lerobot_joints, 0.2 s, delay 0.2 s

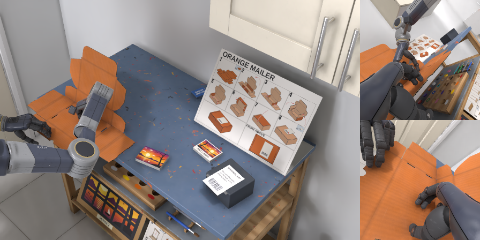R joints 23 69 -78 57 95 -64 -54, 579 -44 803, 0 -1 -100, 18 98 -1, 39, tips 15 20 124, 24 74 125, 6 74 125, -10 41 66, -22 39 59. L joints 24 -13 -15 102 74 -60 -85, 428 51 774, 43 -51 -75, -48 57 -67, 60, tips 15 -10 124, 24 -85 125, 6 -85 125, -10 -40 66, -22 -39 60. Torso joints 507. Base. Camera -202 -1172 2039, 56 48 -68, 65 -76 0
{"right_j1.pos": 22.5, "right_j2.pos": 68.8, "right_j3.pos": -78.0, "right_j4.pos": 57.1, "right_j5.pos": 94.9, "right_j6.pos": -64.3, "right_j7.pos": -54.4, "right_grip.pos": 41, "right_thumb_x.pos": 14.9, "right_thumb_y.pos": 19.8, "right_thumb_z.pos": 124.0, "right_index_x.pos": 23.9, "right_index_y.pos": 74.2, "right_index_z.pos": 125.3, "right_middle_x.pos": 6.1, "right_middle_y.pos": 74.0, "right_middle_z.pos": 125.0, "right_ring_x.pos": -9.9, "right_ring_y.pos": 40.5, "right_ring_z.pos": 65.7, "right_little_x.pos": -21.6, "right_little_y.pos": 38.7, "right_little_z.pos": 59.3, "left_j1.pos": 24.0, "left_j2.pos": -13.3, "left_j3.pos": -14.6, "left_j4.pos": 101.7, "left_j5.pos": 74.5, "left_j6.pos": -59.8, "left_j7.pos": -84.8, "left_grip.pos": 62, "left_thumb_x.pos": 15.1, "left_thumb_y.pos": -9.7, "left_thumb_z.pos": 124.3, "left_index_x.pos": 23.6, "left_index_y.pos": -84.6, "left_index_z.pos": 125.3, "left_middle_x.pos": 6.0, "left_middle_y.pos": -84.6, "left_middle_z.pos": 125.1, "left_ring_x.pos": -9.8, "left_ring_y.pos": -40.4, "left_ring_z.pos": 66.2, "left_little_x.pos": -21.6, "left_little_y.pos": -39.2, "left_little_z.pos": 59.8, "t1.pos": 506.5, "forward.pos": 0.0, "left.pos": 0.0, "turn_left.pos": 0.0}

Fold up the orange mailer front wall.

{"right_j1.pos": 21.9, "right_j2.pos": 67.4, "right_j3.pos": -77.9, "right_j4.pos": 55.4, "right_j5.pos": 94.5, "right_j6.pos": -63.6, "right_j7.pos": -56.0, "right_grip.pos": 41, "right_thumb_x.pos": 15.1, "right_thumb_y.pos": 19.2, "right_thumb_z.pos": 124.0, "right_index_x.pos": 23.9, "right_index_y.pos": 74.4, "right_index_z.pos": 125.2, "right_middle_x.pos": 6.1, "right_middle_y.pos": 74.3, "right_middle_z.pos": 124.9, "right_ring_x.pos": -9.9, "right_ring_y.pos": 40.7, "right_ring_z.pos": 65.6, "right_little_x.pos": -21.4, "right_little_y.pos": 38.7, "right_little_z.pos": 59.2, "left_j1.pos": 23.3, "left_j2.pos": -8.5, "left_j3.pos": -15.9, "left_j4.pos": 98.5, "left_j5.pos": 74.3, "left_j6.pos": -58.1, "left_j7.pos": -82.5, "left_grip.pos": 62, "left_thumb_x.pos": 15.3, "left_thumb_y.pos": -9.7, "left_thumb_z.pos": 124.3, "left_index_x.pos": 23.7, "left_index_y.pos": -84.8, "left_index_z.pos": 125.3, "left_middle_x.pos": 6.0, "left_middle_y.pos": -84.9, "left_middle_z.pos": 125.1, "left_ring_x.pos": -9.9, "left_ring_y.pos": -40.4, "left_ring_z.pos": 66.5, "left_little_x.pos": -21.4, "left_little_y.pos": -39.2, "left_little_z.pos": 59.9, "t1.pos": 506.5, "forward.pos": 0.0, "left.pos": 0.0, "turn_left.pos": 0.0}
